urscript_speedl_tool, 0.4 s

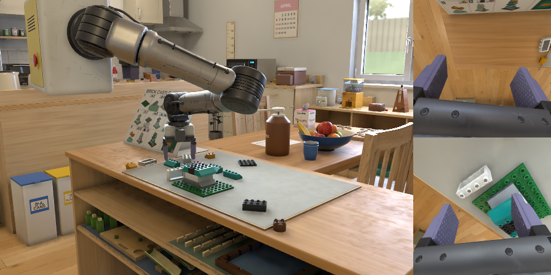R -92 317 1269, 0 100 0, 99 0 16, 78. L -346 80 1808, 0 100 0, 50 0 -87, 94. Base. Camera 413, 0 20 98, 100 1 0

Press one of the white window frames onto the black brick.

speedl(in_tool([0.033, -0.023, 0.044, -0.01, 0.00, -0.92]), a=5) # right
rq_move(42) # right
speedl(in_tool([0.000, 0.000, 0.000, 0.00, 0.00, 0.00]), a=5) # left
rq_move(0) # left
set_base([0.000, 0.000, 0.000])
